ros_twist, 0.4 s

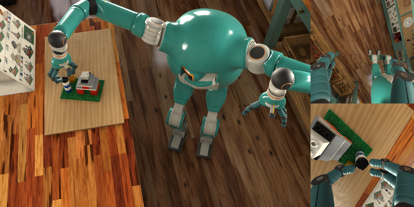R 331 -590 913, 10 -7 -99, 82 -56 12, 29, tips 0 -24 129, 12 23 131, -12 23 130. L 371 296 1032, 1 0 -100, 0 -100 0, 126, tips 0 75 145, 12 -74 147, -12 -74 147. Base. Camera 1152 112 2158, -53 -17 -83, -29 96 -1

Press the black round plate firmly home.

right_twist: {linear: {x: -0.001, y: -0.001, z: 0.000}, angular: {x: 0.08, y: 0.12, z: -0.02}}
right_gripper: {position: 0.019}
right_thumb: {thumb_x: 0.000, thumb_y: 0.003, thumb_z: 0.000}
right_index: {index_x: 0.000, index_y: -0.014, index_z: -0.001}
right_middle: {middle_x: 0.000, middle_y: -0.013, middle_z: 0.000}
left_twist: {linear: {x: 0.000, y: 0.000, z: 0.000}, angular: {x: 0.00, y: 0.00, z: 0.00}}
left_gripper: {position: 0.126}
left_thumb: {thumb_x: 0.000, thumb_y: 0.000, thumb_z: 0.000}
left_index: {index_x: 0.000, index_y: 0.000, index_z: 0.000}
left_middle: {middle_x: 0.000, middle_y: 0.000, middle_z: 0.000}
cmd_vel: {linear: {x: 0.000, y: 0.000}, angular: {z: 0.000}}
